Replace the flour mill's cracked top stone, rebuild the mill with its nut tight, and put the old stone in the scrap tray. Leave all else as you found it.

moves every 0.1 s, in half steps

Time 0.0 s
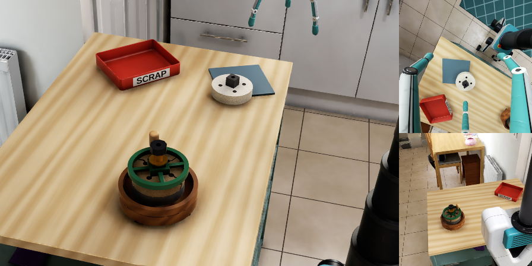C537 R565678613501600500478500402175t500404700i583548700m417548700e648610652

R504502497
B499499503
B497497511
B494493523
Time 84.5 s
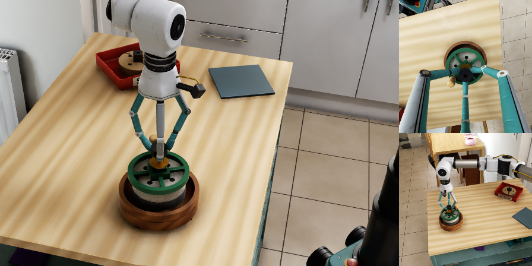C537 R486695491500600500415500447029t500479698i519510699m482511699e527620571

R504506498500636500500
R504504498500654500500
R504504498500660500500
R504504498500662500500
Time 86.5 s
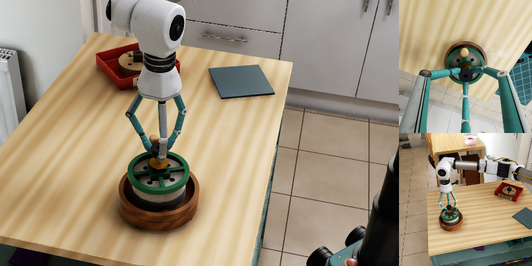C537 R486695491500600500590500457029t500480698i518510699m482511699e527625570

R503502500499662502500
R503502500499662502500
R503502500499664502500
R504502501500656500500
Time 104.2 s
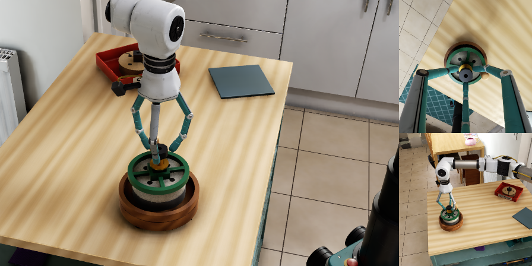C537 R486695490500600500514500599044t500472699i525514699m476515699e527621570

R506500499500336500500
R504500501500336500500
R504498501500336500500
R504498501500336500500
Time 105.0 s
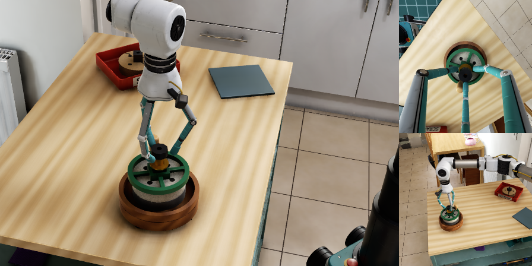C537 R486695490500600500400500497044t500472699i525514699m476515699e526619571

R504500501500346500500
R504500501502384501500
R504500501502430501500
hold
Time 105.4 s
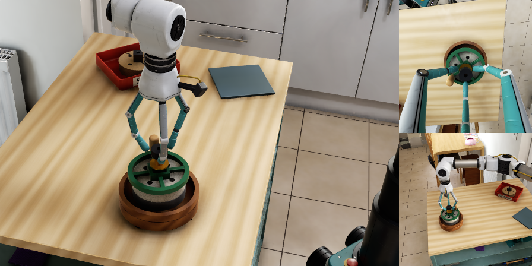C537 R486695491499600500424500435044t500472699i525514699m476515699e526619571

hold
hold
hold
R506500499500504500500t500503500i498499500m501499500
R506500499500508500500t500508500i493496500m506496500
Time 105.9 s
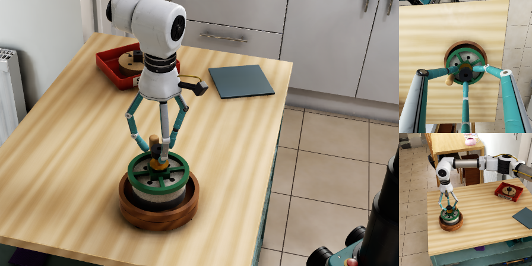C537 R486695491499600500427500432043t500472699i524514699m476515699e526619571

R506500499500514500500t500510500i491494500m509494500
R506500499500524500500t500503499i496498499m504497499
R504500498500560500500t500509497i488493496m510494497
R504500498500602500500t500514495i482490493m516490494
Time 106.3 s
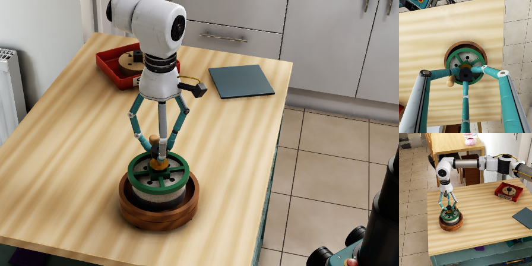C537 R486695491500600500419500441031t500479699i520511699m481512699e526619571

R504500498500636500500
R504500498499654502500i483492494
R504500498499660502500
R504500498499664502500
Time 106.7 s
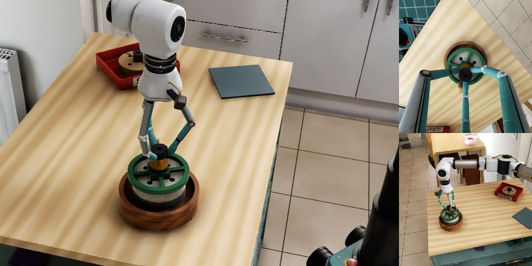C537 R486695491500600501400500501030t500479699i519510699m482511699e526619571

R504500498497664500500
R504500498497664500500
R504500498499664502500t500513496i482491494m516489494
R503500500500664500500
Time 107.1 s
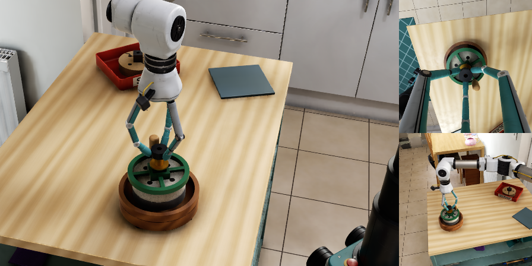C537 R486695490500600500445500583030t500479699i519511699m482511699e527620571

R501500498500664500500t500512496i483492494m515490494
R501500498500664500500
R503500500499664502500m515489494
R503500500499664502500t500511497i484491494m516489494
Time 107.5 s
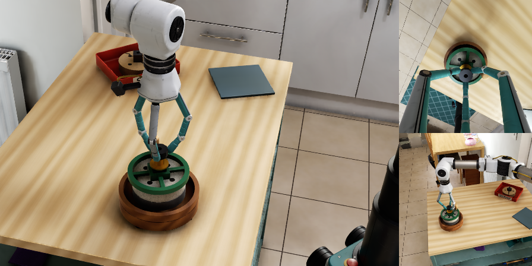C537 R486695490500600500527500596030t500480698i518512699m481511699e527621570

R504500501499662502500t500512497i483489494m517488494
R504500501500662500500
R503500500500664500500t500511497i484491494m516489494
R503500500500664500500
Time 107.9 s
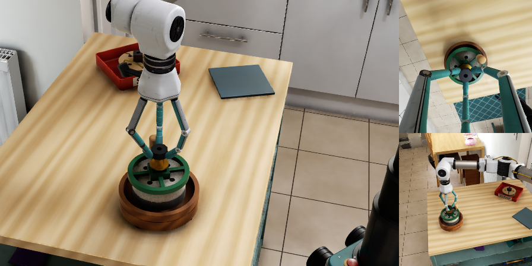C537 R486695490500600500586500552030t500480698i519511699m481511699e527622570

R503500500500664500500m515489494
R504498501499664502500t500513497i482491494m516488494
R504500501499664502500t500515495i479489492m519487492
R504500501499664502500t500517494i476488491m521485491
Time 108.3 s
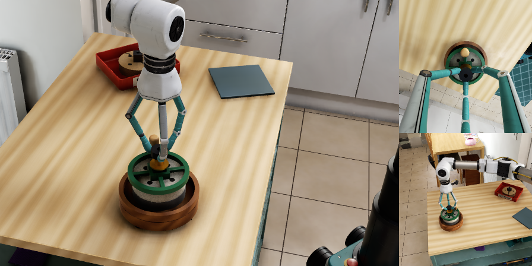C537 R486695491500600500591500458029t500480699i519511699m482511698e527623571

R504500501500664500500t500518494i475487490m522485490
R506498499500664500500t500511497i483491494m515489494
R506498499500664500500t500513496i480490493m517487493e506522492
R506498499500656500500t500511497i483491494m515489495
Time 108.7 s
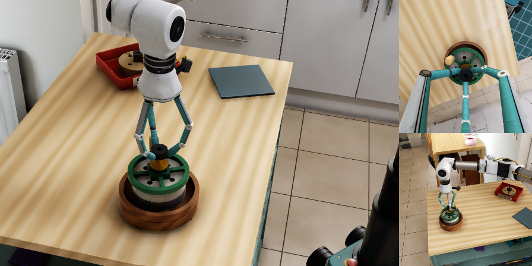C537 R486696491500600500537500407029t500480698i519511699m482511698e527625571

R506500499500616500500
hold
R504500501500530500500i483492494
hold
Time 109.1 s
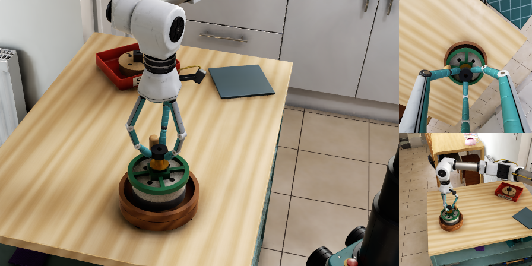C537 R486696491500600500478500402030t500480699i519511699m482511698e528627570

hold
hold
R504498498500496500500t500509498i487494496m511492496
R504498498500492500500t500503499i496498499m504497499
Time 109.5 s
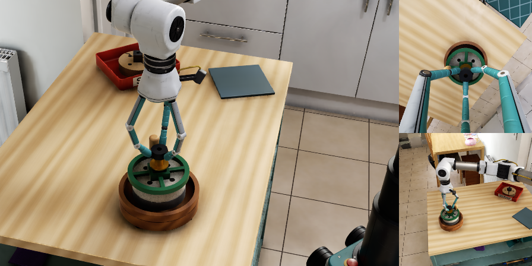C537 R486696491500600500477500403030t500479699i519511699m481511698e528627570

R504498498500486500500t500499500i501500500m499500500
R504500501499476502500t500499500i501501500m499501500
R504500501499442502500t500499500i501501500m499501500
R503500500500402500500t500498500i502501500m498502500
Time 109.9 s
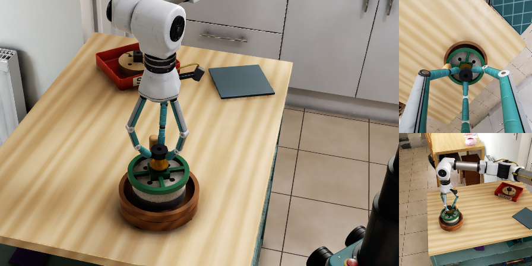C537 R486695491500600500495500400035t500477699i521513699m479512699e528627571

R503500500502370501500t500496500i504501500m497502500
R504500498502354501500
R504500498502348501500t500497500i502501500
R504500498500346500500m499501500
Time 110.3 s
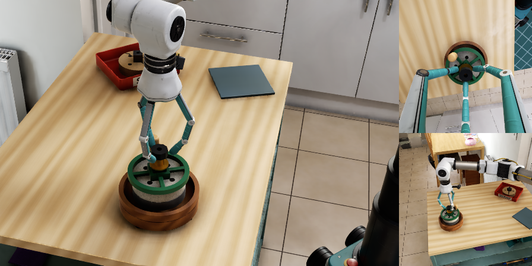C537 R486695491499600500565500424042t500473699i524514699m477514699e527625571

R503500500500344500500t500498500m499501500
R504500498500344500500
R504498498500344500500
R506500499502344501500i501501500
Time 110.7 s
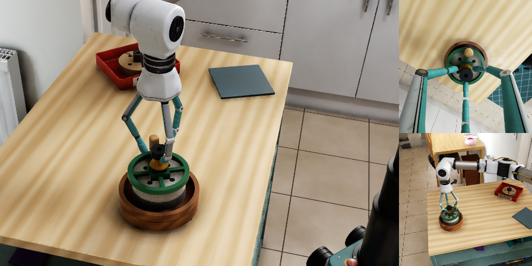C537 R486695490500600500600500496044t500471699i524514699m476515699e527624571

R504500498502344501500m499500501
R504500498502344501500
R504500498500346500500
R506500499500346500500
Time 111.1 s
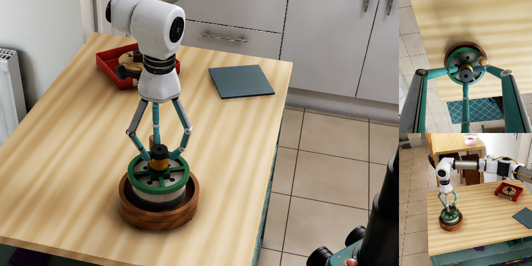C537 R486696490500600500571500570045t500471699i525515699m475515700e527623570

R506498499500344500500
R506498499500344500500
R506500499500344500500
R507500500500344500500
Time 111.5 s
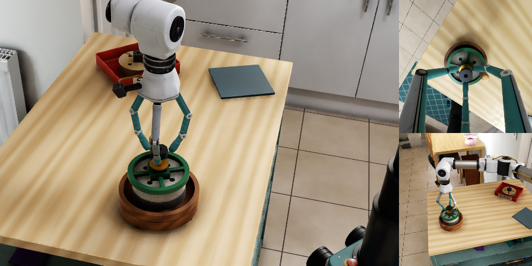C537 R486695490500600500507500600045t500471699i525515699m475515700e527621571

R507500500500344500500
R507500500502344501500
R506500499502344501500
R506500499502352501500
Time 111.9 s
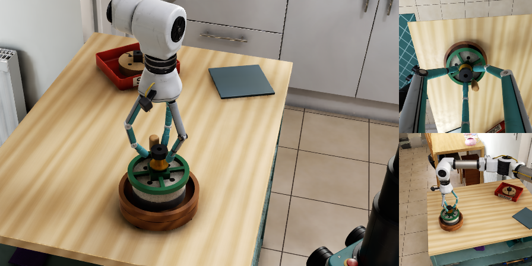C537 R486696490499600500432499573045t500471699i525515699m475515700e527621571

R506500499500390500500
R504500501
hold
hold
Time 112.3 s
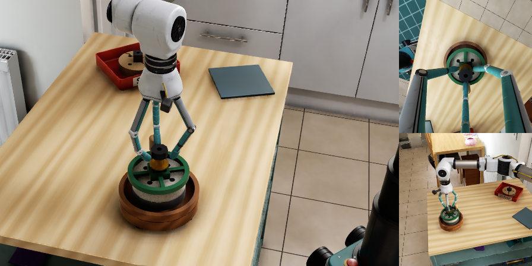C537 R486696490499600500406500534045t500471699i525515699m475515700e527620571

hold
hold
R506500499500504500500t500502501i498499501m503498500
R506500499500508500500t500507501i493496501m508495500
R504500498500512500500t500507500i494497500m505497500
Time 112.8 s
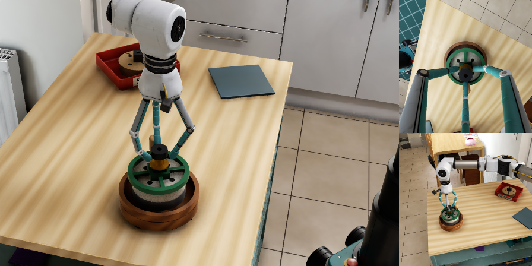C537 R486696490500600500406500534042t500473700i524514700m477514700e527620571

R504498498500522500500t500507498i492495497m509495497
R504498498500560500500t500512496i484491494m517490494
R504498498500604500500t500513496i482490494m519488493
R504498498500640500500
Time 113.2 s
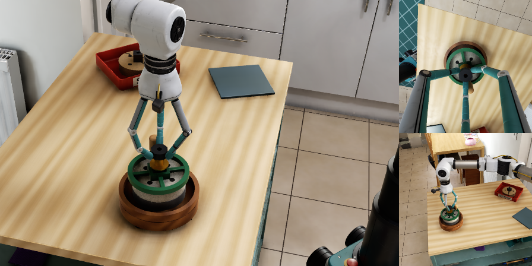C537 R486696490500600500418500557030t500479699i519510699m481511699e527620571

R504498498500656500500i483492494
R504498498499662502500
R503498500499666502500
R503498500499666502500
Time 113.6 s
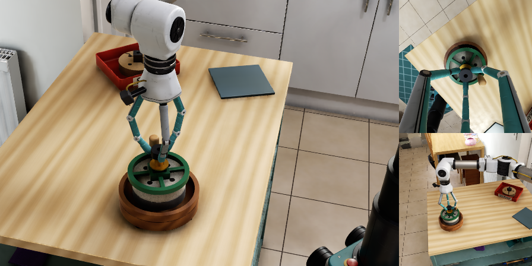C537 R486696490500600500487500599030t500479699i519511699m481511699e527621571

R503498500500666500500t500514495i481490493m521486492
R503498500500666500500t500516495i478488492m523485491
R503498500500666500500t500517494i477488491m524484490
R503498500500666500500
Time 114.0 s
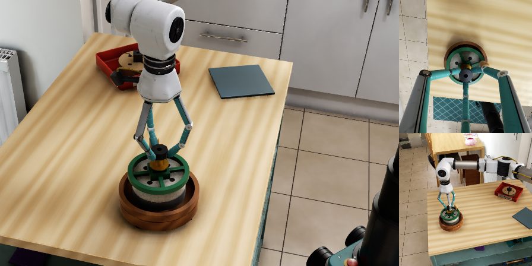C537 R486696490500600500568500574029t500480698i519511699m481511699e527622570

R504498501499666502500t500517494i475487490m525483489
R504498501499668502500t500514496i479489492m522485491
R504498501499660502500t500510497i483491494m518487493
R504498501500618500500
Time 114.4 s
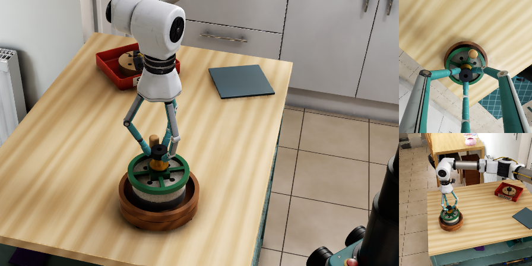C537 R486696491500600500600500495030t500480698i519511699m481511699e527624571

R503498500500570500500t500511497
Rt500513496i480490493m520486492
Ri481492494m518486493
Rt500514495i477491492m520484491
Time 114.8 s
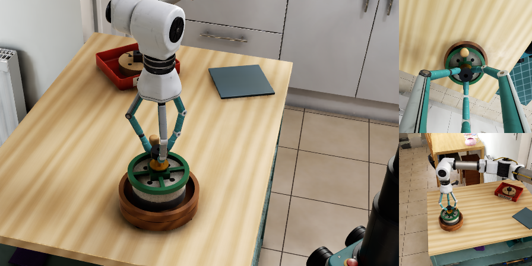C537 R486696491500600500594500466030t500480698i519510699m482512699e527624571

Rt500516495i475489491m523482490
R504498501500504500500t500521493i469486487m529479486
R504498501500526500500t500526490i462482482m535475481
R504498501500550500500t500527490i461482482m536474481
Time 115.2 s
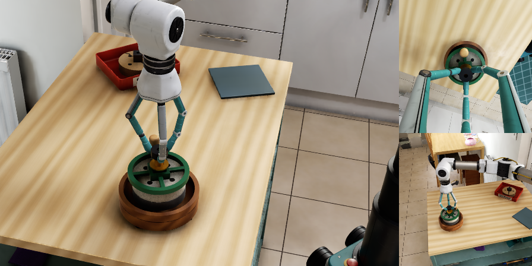C537 R486696491500600500593500463029t500480698i519510699m482512699e527624571

R504498501500568500500
R504498501500578500500t500527490
R506498499500582500500t500524492i465483485m533476484
R506498499502584501500t500525491i463482483m535475482
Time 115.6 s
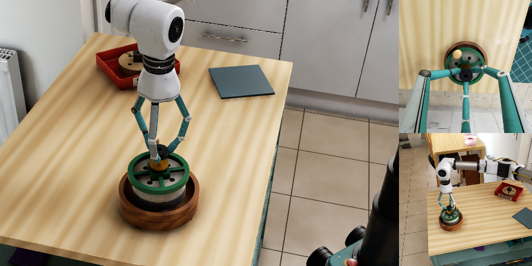C537 R486696491500600500573500432029t500480698i519510699m483512699e527625571

R506498499502584501500t500527490i460482482m536473481
R504498501500580500500
R506498502499560502500i457486481m532471481
Ri457489482m531468481
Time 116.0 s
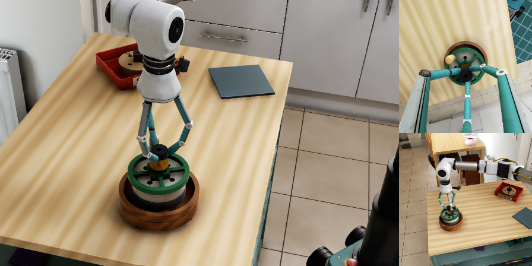C537 R486696491500600500539500408029t500480698i521505699m486516699e527625571

Ri456492482m530465481
Ri455494482m529463481
Ri455495482m528461481
hold
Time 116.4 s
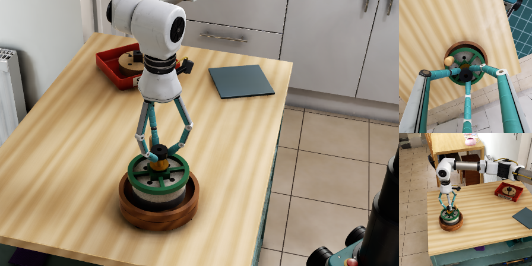C537 R486696491499600500534500406029t500481698i521505699m486516699e527625571

Rt500520493i467491487m526473486
R504498498500498500500t500507498i488499497m508490497
R504496498500494500500t500499500i500501500m499500500
R506496499500490500500t500499500i501501500m499500500
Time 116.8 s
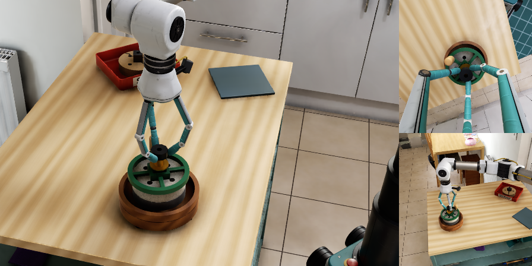C537 R486696491500600500535500406031t500479698i522505699m485517699e527625571

R506492499500486500500t500499500i501501500m498500500
R506474499t500498500i501501500m498500500
R506450499t500494500i504504500m493502500
R509416501t500487501i508509500m488503500
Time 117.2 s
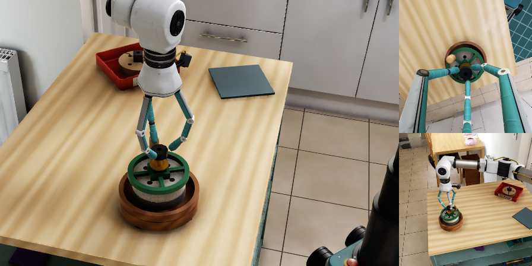C537 R486691491500600500540500409042t500473698i526508699m480519699e527624571

R517390507t500483501i512512500m484504500
R538378522t500482501i513512500m483505500
R562380537t500484500i513511500m484505500
R581394551t500491500
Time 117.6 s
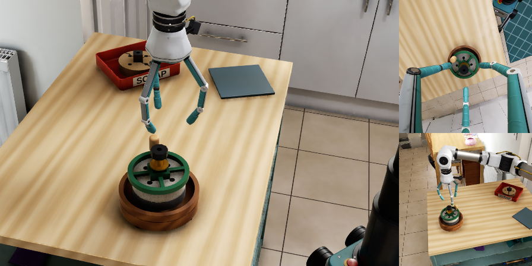C537 R490676493499600499540500409080t500453699i540522699m461524699e526617575

R591412558t500496500e497468572
R583432552e499470566
R570452543e500468554
R547474527e500482537
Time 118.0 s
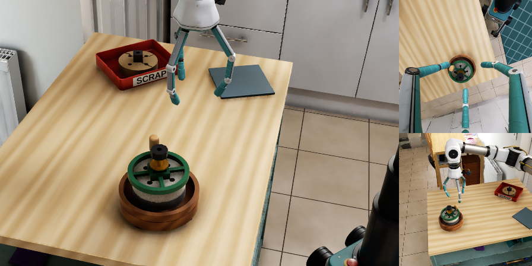C537 R503663502499600499541500409089t500449699i544525699m456526699e526611585

Re500488520
R512496504
R507498500
hold
